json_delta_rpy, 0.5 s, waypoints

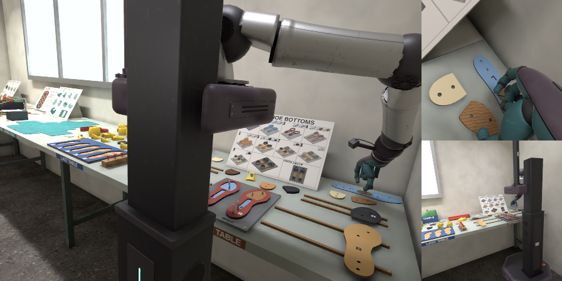R 601 -276 60, 0 0 -100, 90 43 0, 39, tips 16 10 115, 15 84 116, 6 43 74, -10 40 66, -21 39 59. Base. Camera -387 -321 378, 78 59 -23, 62 -78 7

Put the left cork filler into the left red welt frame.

{"arm": {"position": {"x": 2.9, "y": -2.1, "z": -28.1}, "rotation": {"roll": 0.0, "pitch": 0.0, "yaw": 1.0}, "grip": 0.40, "thumb": {"thumb_x": 0.0, "thumb_y": 0.1, "thumb_z": 0.0}, "index": {"index_x": 0.1, "index_y": -0.3, "index_z": -0.2}, "middle": {"middle_x": 0.0, "middle_y": 0.1, "middle_z": -0.5}, "ring": {"ring_x": 0.0, "ring_y": 0.0, "ring_z": 0.1}, "little": {"little_x": 0.5, "little_y": -0.3, "little_z": 0.0}}, "base": {"forward": -0.1, "left": 0.0, "turn_left": 0.0}}
